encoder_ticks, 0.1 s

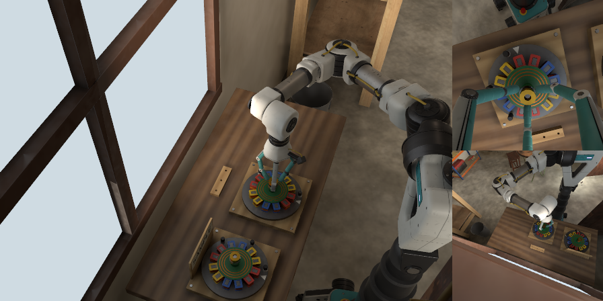R joints 74 57 -74 118 -99 95 -154, 413 -190 97, 0 0 -100, 84 54 0, 34, tips 0 -24 200, 20 12 199, -21 12 200. Torso joints 357. Base. Camera 386 757 1386, 12 -63 -77, -98 -18 0
2887,2695,1211,3389,927,3133,301,34,0,-24,200,20,12,199,-21,12,200,357,0,0,2048

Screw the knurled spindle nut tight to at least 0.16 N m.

2886,2697,1212,3386,927,3133,312,25,0,-19,200,16,10,199,-17,10,200,357,0,0,2048
